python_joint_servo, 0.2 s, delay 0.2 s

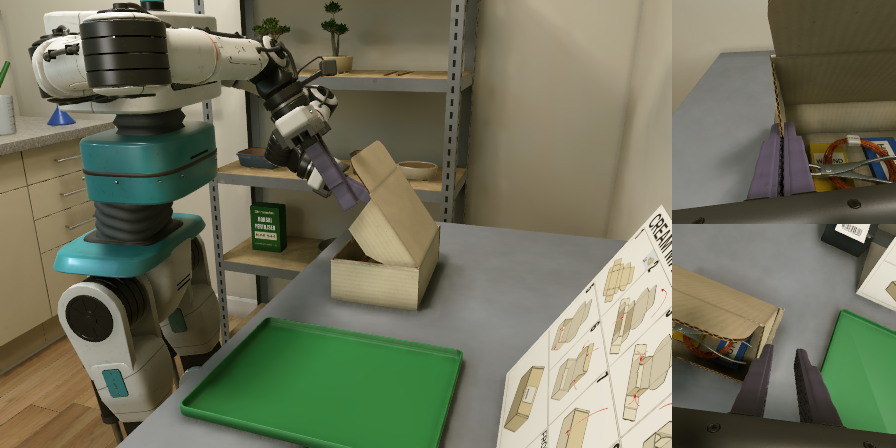R joints 97 46 -96 130 61 -84 79, 466 -156 198, 53 0 -85, 11 -99 7, 25. L joints 63 35 -102 124 -9 -87 102, 507 89 114, 90 -6 -43, -4 -100 7, 2. Torso joints 403. Base. Camera 626 -1027 454, -19 93 -32, 98 20 -1
right.servo_j([1.700, 0.803, -1.674, 2.276, 1.070, -1.463, 1.385])
right.gripper.move(0.025)
left.servo_j([1.093, 0.602, -1.780, 2.173, -0.159, -1.525, 1.786])
left.gripper.move(0.002)
torso.move(0.403)
base.move(0.000, 0.000, 0.000)

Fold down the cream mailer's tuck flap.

right.servo_j([1.768, 0.845, -1.643, 2.170, 1.253, -1.415, 0.925])
right.gripper.move(0.050)
left.servo_j([1.094, 0.606, -1.777, 2.173, -0.149, -1.518, 1.787])
left.gripper.move(0.000)
